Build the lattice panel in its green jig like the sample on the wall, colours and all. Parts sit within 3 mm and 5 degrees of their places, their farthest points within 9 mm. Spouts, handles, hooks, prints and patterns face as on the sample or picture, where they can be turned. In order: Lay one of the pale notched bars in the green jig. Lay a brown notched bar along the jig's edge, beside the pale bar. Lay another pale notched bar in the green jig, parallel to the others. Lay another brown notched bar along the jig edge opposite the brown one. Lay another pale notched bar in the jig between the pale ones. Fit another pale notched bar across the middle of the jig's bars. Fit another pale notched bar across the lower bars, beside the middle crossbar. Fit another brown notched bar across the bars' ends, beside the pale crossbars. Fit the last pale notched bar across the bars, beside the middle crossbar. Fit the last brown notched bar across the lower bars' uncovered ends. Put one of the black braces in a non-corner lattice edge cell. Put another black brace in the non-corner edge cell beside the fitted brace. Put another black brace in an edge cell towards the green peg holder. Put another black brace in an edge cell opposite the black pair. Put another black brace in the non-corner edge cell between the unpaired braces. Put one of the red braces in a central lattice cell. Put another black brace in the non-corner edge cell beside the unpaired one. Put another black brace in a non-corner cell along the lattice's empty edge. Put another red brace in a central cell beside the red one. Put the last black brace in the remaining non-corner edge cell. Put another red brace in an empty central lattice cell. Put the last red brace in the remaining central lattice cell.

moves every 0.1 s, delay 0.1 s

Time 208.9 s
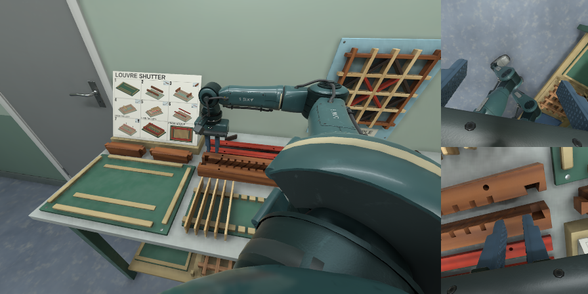C538 R491601373500600499402500521021e561541348 L383591200500600500489500599110e407542129 E450538

R506502515501507500500
R511505529502514500500
R516507541502520500500
R522509553503525500500
R525510561503529500500
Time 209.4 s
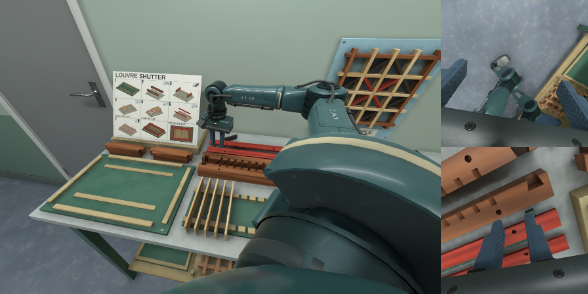C538 R496603387500600501409499542026e561542348 L383591200500600500489500599110e407542129 E450538

R526510565504531500500
R525510563504530501500
R522509555504526501500
R518509544503521501500
R511510529503514500500
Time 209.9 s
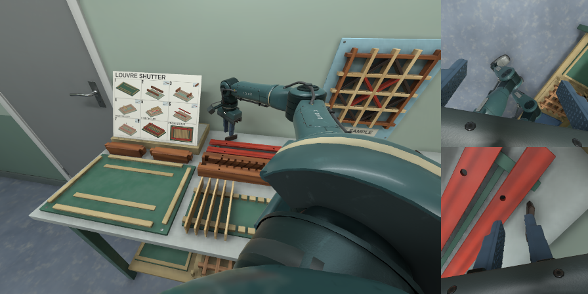C538 R509608417501600506441496581026e552544351 L383591200500600500489500599110e407542129 E450538

R506510516502507500500
R502507507501503500500
hold
hold
hold
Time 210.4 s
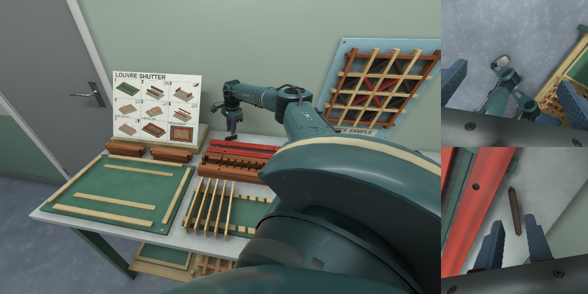C538 R512612423501600508450494586026e545546352 L383591200500600500489500599110e407542129 E450538

R499504500500502500500
R498508500500504500500
R498515501500505501500
R499520501501505501500
R499520501
R499517501500501500500
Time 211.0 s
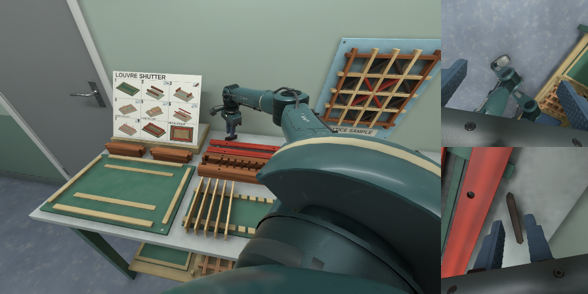C538 R511617423501600508456493589026e544548353 L383591200500600500489500599110e407542129 E450538

R500511501
R500505501500500500474
hold
R500501500
hold
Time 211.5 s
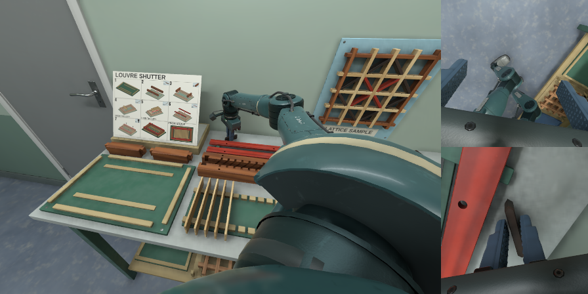C538 R511622423501600508456493590010e542551353 L383591200500600500489500599110e407542129 E450538

hold
hold
R500500500
R500497500
R500491500e502491500
R500482500e505487499
